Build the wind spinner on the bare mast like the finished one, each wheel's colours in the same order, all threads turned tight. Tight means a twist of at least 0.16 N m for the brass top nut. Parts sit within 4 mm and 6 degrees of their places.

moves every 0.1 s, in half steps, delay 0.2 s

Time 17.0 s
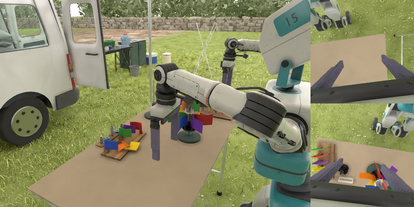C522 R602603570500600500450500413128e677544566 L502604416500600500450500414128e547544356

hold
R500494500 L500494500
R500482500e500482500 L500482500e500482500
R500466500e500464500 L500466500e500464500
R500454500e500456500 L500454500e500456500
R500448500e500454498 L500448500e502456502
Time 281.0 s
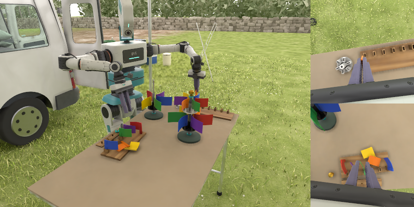C522 R455629548522596481435500424020e366561574 L576638677511598517584500446005e559562739

L414446528500524502500
L410454528502524502500
L408458526502526502500
L407458518500528502500
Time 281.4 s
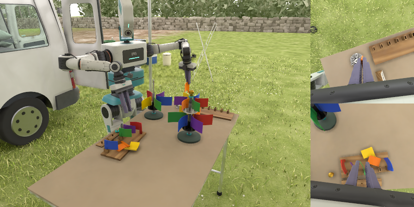C522 R455629548522596481435500424020e366561574 L558625683514598515573500431005e557558748

L404456509500528502500
L405454494500528502500e500464470
L407454482500530502500
L410454470500530502500
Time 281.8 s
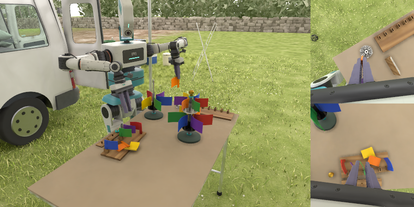C522 R455629548522596481435500424020e366560574 L537615685517598511556499417005e556553746

L413454458500528504500e488438419
L418456443500528504500e478428413
L421458435500528502500e474438408
L423464431500528502500e469454402
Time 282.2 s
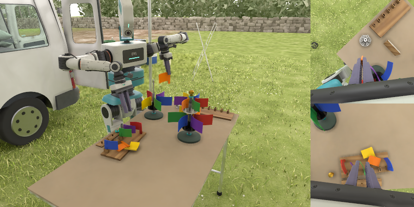C522 R455629548522596481435500424020e366561574 L519605676519598507536500407005e554540729

L423474429500530502500e467466404
L419492431498532502500e461478404
L416512438498534502500e460488407
L418536447498534502500
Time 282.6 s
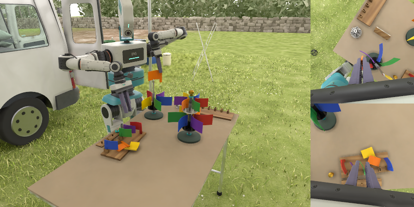C522 R455629548522596481435500424020e366561574 L501599661520598503514501401005e546531707

L423556457498532502500
L430572469498532502500
L436582476500530502500
L443588482500528502500
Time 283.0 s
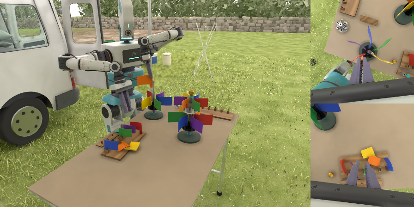C522 R455629548522596481435500424020e366560574 L484611652519598498489500401005e537533688

L455590483498528502500
L489582485498526502500
L525568486500520502500
L545538489500510502500
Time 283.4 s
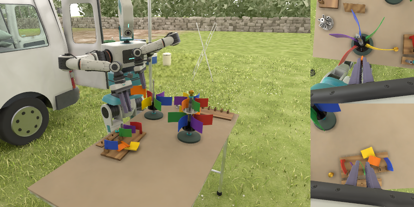C522 R455629548522596481435500424020e366560574 L475630648518598495468501405005e531543676

L550510495
L530500498
L510500499
hold
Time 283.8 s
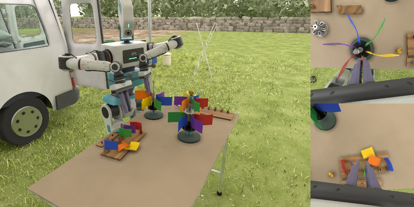C522 R455629548522596481435500424020e366560574 L484635646517598494464500407005e537546680

hold
hold
L500502500
L502508500
L502510500
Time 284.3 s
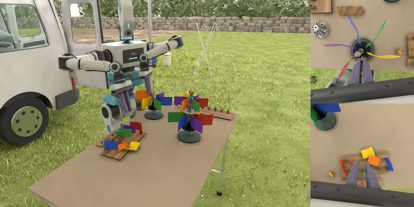C522 R455629548522596481435500424020e366560574 L484635646517598494464500407005e538546681

L500510500
L500510500
L500510500
L500510500
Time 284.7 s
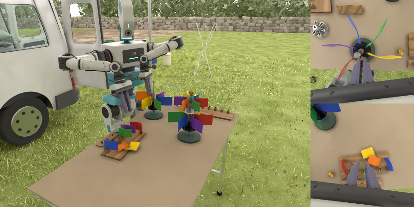C522 R455629548522596481435500424020e366560574 L485637646517598494464500407005e538548680

L500510500
L500512500
L500510500
L502510500
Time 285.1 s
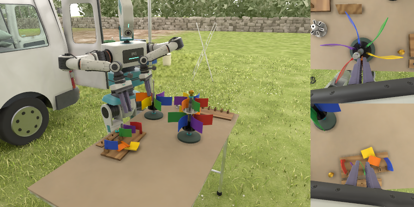C522 R455629548522596481435500424020e366560574 L485640646517598494464500407005e538549680

L502510500
L500510500
L500510500
hold
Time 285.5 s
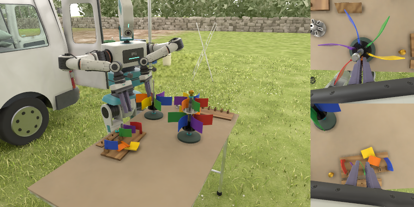C522 R455629548522596481435500424020e366560574 L485642646517598494464500407005e538550679

hold
hold
L500500500498500500515
hold
hold
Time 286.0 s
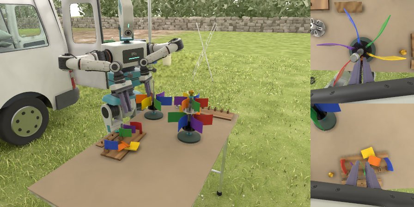C522 R455629548522596481435500424020e366560574 L485643646517598494464500407005e538551679

hold
hold
hold
hold
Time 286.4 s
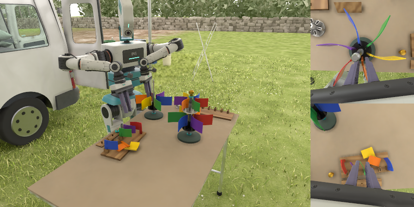C522 R455629548522596481435500424020e366560574 L485643646517598493464500407020e538551679

hold
L500474500
L500446500
L500422500
L500404500500504500500
L502396498500508498500e496442530
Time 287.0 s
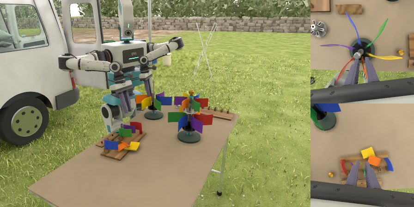C522 R455629548522596481435500424020e366560574 L485635646517598493464499407020e538545682

L502396498500510496500
L506396498500514496500
L518404497498518494500
L552438492495522492500
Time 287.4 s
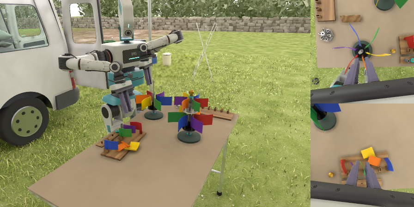C522 R455629548522596481435500424020e366561574 L485615646518598491459499409020e538536688

L584480490495524492500
L597516489498522494500
L598540491498520494500
L592552494496518494500
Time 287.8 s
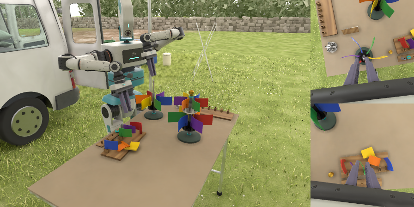C522 R455629548522596481435500424020e366561574 L498601644521597485443499418020e546535701

L588556500496516494500
L585558510496516494500
L580562521496516494500
L574562531496516494500e522542587
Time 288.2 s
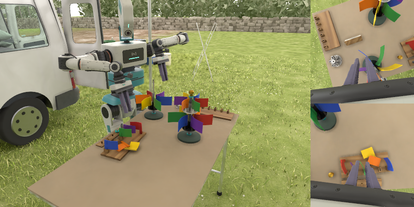C522 R455629548522596481435500424020e366561574 L519613643522595479432499426020e555547716

L569562543496518494500
L560560556496518494500
L551558565494516496500
L543556571494516496500
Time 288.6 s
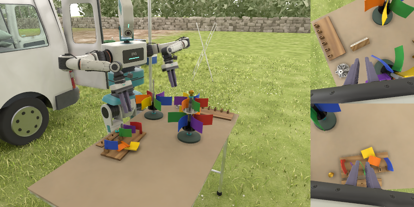C522 R455629548522596481435500424020e366561574 L535627652522594473423500436020e558558737

L537558576496514496500
L533560576498514496500
L533562574498514496500
L531570568496512498500
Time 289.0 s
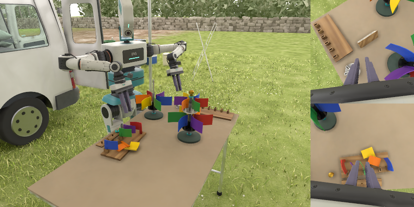C522 R455629548522596481435500424020e366561574 L544640668521592467416499446020e552567764

L526574558496510498500
L517566539498506498500
L507554518500504498500
L502530506
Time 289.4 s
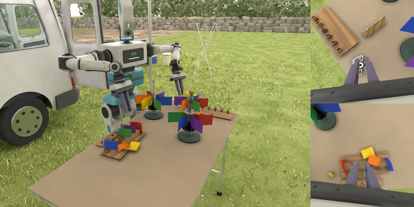C522 R455629548522596481435500424020e366561574 L551655682519591462411500454020e543571778

hold
L500500500
hold
hold
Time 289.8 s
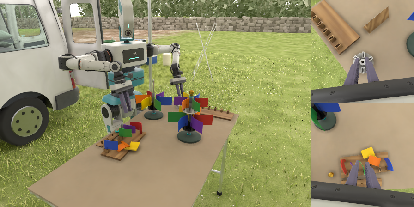C522 R455629548522596481435500424020e366561574 L551661683519590462411500455020e543572778

hold
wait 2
L502500498
hold
hold
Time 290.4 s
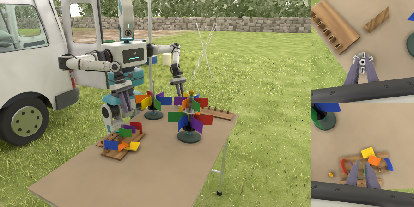C522 R455629548522596481435500424020e366561574 L551661683519590462411500455020e543572778

hold
L500500500500500500518
hold
hold
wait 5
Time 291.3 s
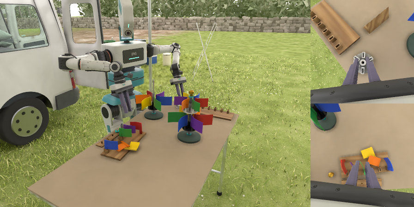C522 R455629548522596481435500424020e366561574 L551661682519590462411500455038e543572778

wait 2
L500520502
L500542502
L500548500
L500542498
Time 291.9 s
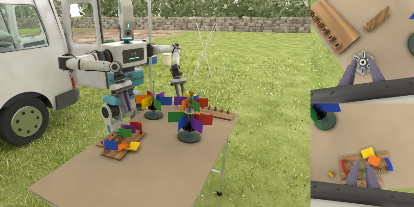C522 R455629548522596481435500424020e366561574 L551665683519591462411500455038e544573776

L498524500e511500485
hold
hold
hold
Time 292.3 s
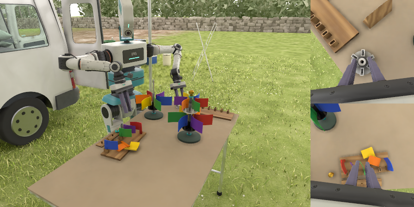C522 R455629548522596481435500424020e366561574 L551671683520590462411500455038e546573773

L500500500500500502462
hold
hold
hold
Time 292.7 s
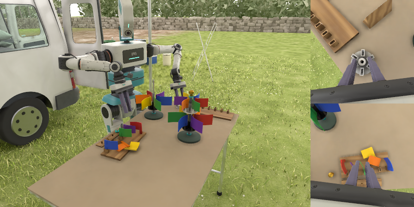C522 R455629548522596481435500424020e366561574 L551671683519591462411499455038e546573773

hold
hold
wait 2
L500474500
L500446498
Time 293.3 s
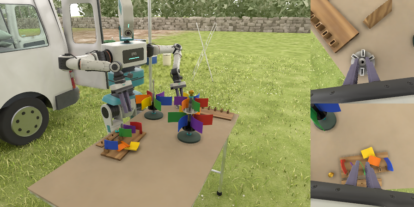C522 R455629548522596481435500424020e366561574 L551671683519591462411500455023e546573773

L494422496502506500500
L487404491500514500500
L481396487500522500500
L477398484500526500500
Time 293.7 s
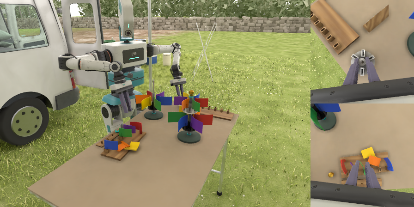C522 R455629548522596481435500424020e366561574 L550658682517591462409500458023e542571779

L473400480500530500500
L470402478500534500500
L466406476500536500500
L464410474500536500500
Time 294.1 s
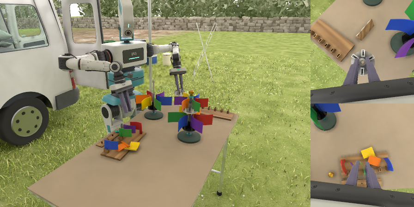C522 R455629548522596481435500424020e366561574 L546637679511591459403500475023e541569781

L460418471500536500500
L454424467500536502500e527468460
L447430464498534502500
L443436462498534500500
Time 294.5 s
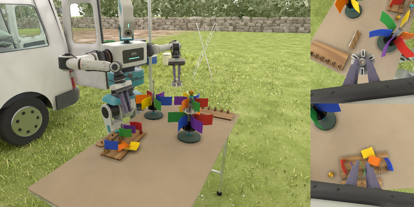C522 R455629548522596481435500424020e366560574 L536615672498591458400500506023e546564773

L437442458500536500500
L433446452500536500500
L428454449500536502500e521450420
L424458447498536502500
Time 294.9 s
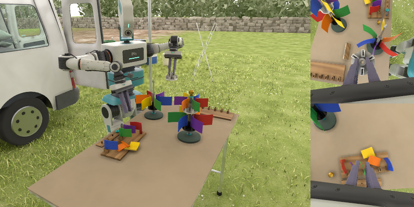C522 R455629548522596481435500424020e366560574 L525603665488591460404500529023e551557763

L422462447498536500500
L420470447498536500500
L420482447498534502500
L426496449498532502500
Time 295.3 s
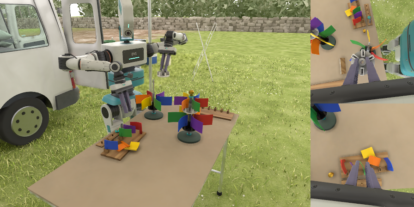C522 R455629548522596481435500424020e366561574 L506592652476591466418500558023e555544738

L450518465498524500500
L475534482500512500500e500504470
L490526495500504502500
hold
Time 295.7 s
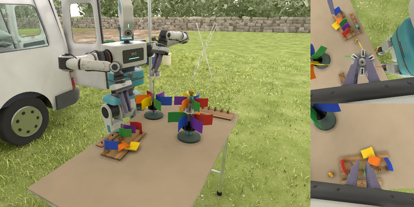C522 R455629548522596481435500424020e366561574 L492594643469591472432500574023e555543723

hold
hold
L502502500
L500506502
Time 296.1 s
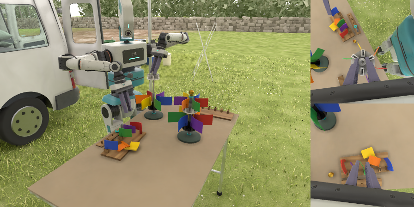C522 R455629548522596481435500424020e366561574 L491596642468591472433500574023e555543723

L500508502
L500510500
L500510500
L500508500
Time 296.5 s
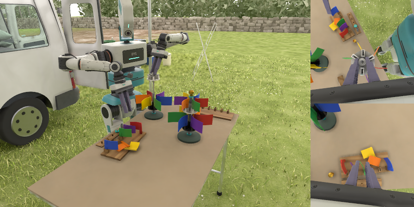C522 R455629548522596481435500424020e366561574 L491598642468591472433500574023e555544723

L500508500
L500510500
L500510500
L500508500
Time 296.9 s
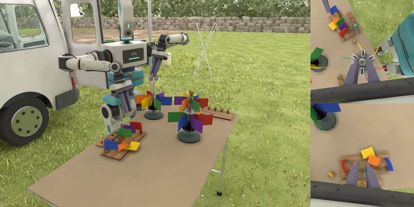C522 R455629548522596481435500424020e366561574 L491600642468591472433500574023e555545723

L500506500
hold
hold
hold
